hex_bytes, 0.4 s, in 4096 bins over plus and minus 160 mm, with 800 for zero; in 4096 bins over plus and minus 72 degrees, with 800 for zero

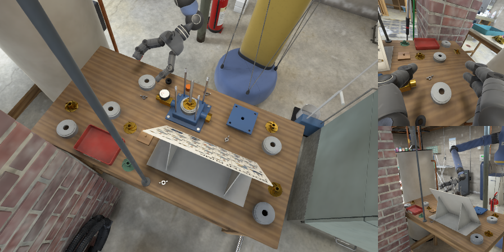R -126 744 612, -70 42 -57, -68 -15 72, 112, tips 0 -68 177, 15 67 178, -15 67 178. Base. Camera 900, 5 91 42, 100 -6 0

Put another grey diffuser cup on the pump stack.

53E8F099886282C82143F800800800800800800800800800800800800
